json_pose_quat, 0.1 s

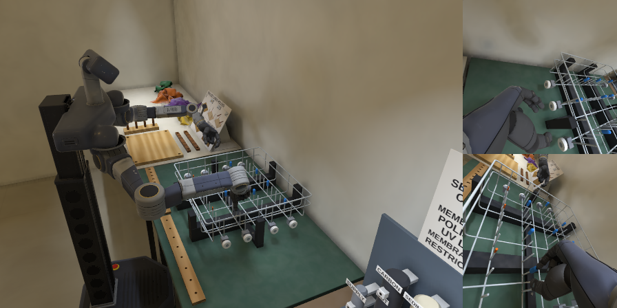R 537 -304 164, 1 1 -100, 33 94 2, 10, tips 15 29 124, 15 65 126, 6 43 74, -10 40 66, -21 39 59. L 537 251 171, -16 -87 -47, -90 -6 43, 46, tips 14 -16 124, 23 -77 125, 6 -78 125, -10 -40 66, -22 -39 59. Base. Camera 264 -1349 986, 21 85 -48, 97 -23 0
{"right": {"position": [0.537, -0.304, 0.164], "rotation": [0.003, 0.170, 0.985, 0.008], "gripper": 0.010, "thumb": [0.015, 0.029, 0.124], "index": [0.015, 0.065, 0.126], "middle": [0.006, 0.043, 0.074], "ring": [-0.010, 0.040, 0.066], "little": [-0.021, 0.039, 0.059]}, "left": {"position": [0.537, 0.251, 0.171], "rotation": [0.467, 0.695, -0.501, 0.219], "gripper": 0.046, "thumb": [0.014, -0.016, 0.124], "index": [0.023, -0.077, 0.125], "middle": [0.006, -0.078, 0.125], "ring": [-0.010, -0.040, 0.066], "little": [-0.022, -0.039, 0.059]}, "base": [0.000, 0.000, 0.000]}

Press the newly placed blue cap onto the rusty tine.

{"right": {"position": [0.529, -0.296, 0.180], "rotation": [0.002, 0.159, 0.987, 0.002], "thumb": [0.016, 0.030, 0.124]}, "left": {"position": [0.538, 0.250, 0.171]}}
